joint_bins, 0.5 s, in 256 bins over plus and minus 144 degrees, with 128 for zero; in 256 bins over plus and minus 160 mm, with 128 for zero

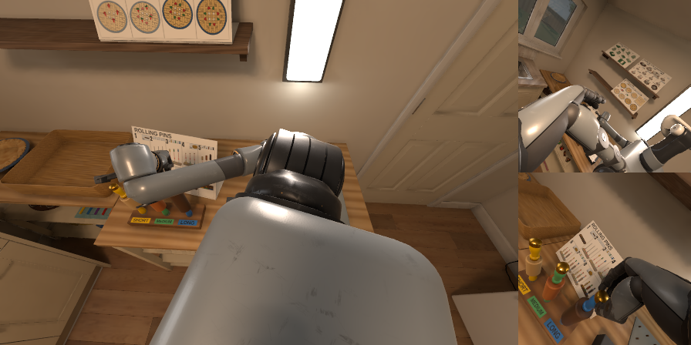R joints 9 48 -29 127 10 -109 96, 482 -300 330, 1 1 -100, 54 -84 -1, 20, tips 16 28 123, 25 65 125, 6 63 124, -14 43 56. L joints 16 60 68 114 -38 102 -105, 170 295 835, -27 -93 -24, -96 28 -1, 96, tips 17 13 122, 29 -106 123, 6 -107 125, -18 -107 121. Torso joints 869. Base. Head -71 54. Camera 75 -68 834, 19 -56 -81, -95 -32 0

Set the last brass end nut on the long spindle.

128 128 128 128 128 128 128 13 129 128 128 128 128 128 128 128 128 128 128 128 128 128 128 128 128 128 128 255 128 128 128 128 128 128 128 128 128 128 128 128 128 128 128 128 128 128
